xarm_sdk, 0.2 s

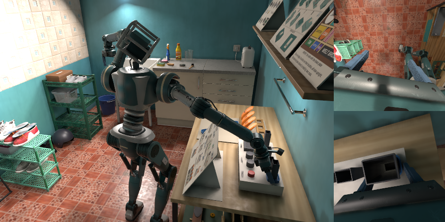R -48 -830 80, 11 -42 -90, -96 -27 0, 75. L 314 474 412, 0 0 -100, 0 -100 0, 110. Base. Camera -1076 -849 870, 78 46 -43, 49 -87 -3
right.set_servo_cartesian([-48.0, -830.4, 80.3, -180.0, -25.5, -74.6])
right.set_gripper_position(580)
left.set_servo_cartesian([313.8, 474.2, 411.9, -179.9, 0.0, -0.1])
left.set_gripper_position(850)
base.move(0.0, 0.0, 0.0)

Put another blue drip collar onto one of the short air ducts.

right.set_servo_cartesian([-47.9, -830.6, 102.6, -180.1, -25.1, -74.6])
left.set_servo_cartesian([313.8, 474.4, 411.9, -179.9, 0.0, -0.1])
base.move(0.2, 0.0, 0.0)
